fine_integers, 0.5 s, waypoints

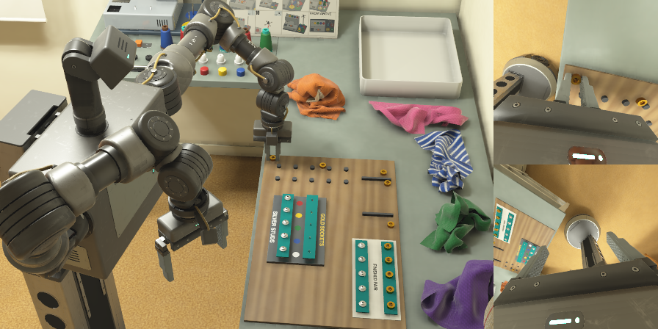R 372 -212 456, 0 0 -100, -50 -86 0, 110. L 253 576 22, 0 0 -100, 97 24 0, 18. Base. Camera 790 -994 1452, -28 70 -66, 94 35 -3
37213,-21160,45613,-30325,8203,-46,11000,25256,57639,2194,-19357,-24724,1,1802,0,0,0

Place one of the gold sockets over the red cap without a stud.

37201,-21181,45602,-30324,8202,-44,11000,26204,56686,6214,-19360,-24727,-3,1425,15,1,-3
